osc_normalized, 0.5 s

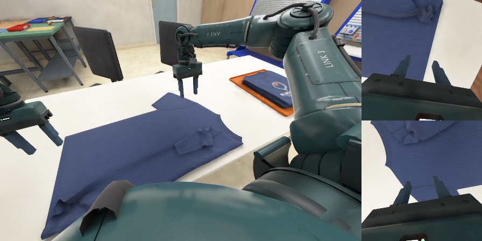R 501 -263 128, -23 1 -97, 1 100 1, 56. L 446 244 126, -23 0 -97, 0 100 0, 56. Base. Camera 102 -34 431, 62 -30 -72, -43 -90 0

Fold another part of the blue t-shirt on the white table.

[0.040, 0.000, 0.005, 0.007, -0.035, 0.000, -0.01, 0.036, -0.002, 0.001, 0.008, -0.036, 0.001, -0.02, 0.000, 0.000, 0.000]
